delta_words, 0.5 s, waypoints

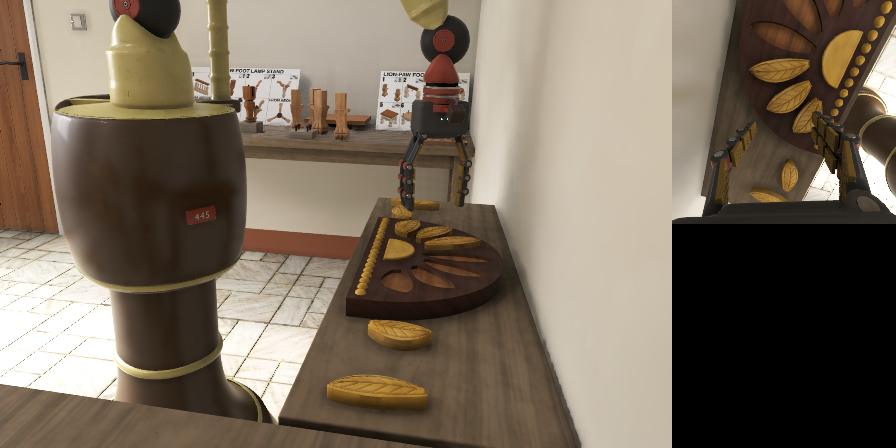R 186 254 940, 1 100 0, -98 1 -18, 89. Camera 1103, 0 31 95, 100 -2 0

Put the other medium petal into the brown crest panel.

R left 36 down 17 away 155 cw 6 close 34
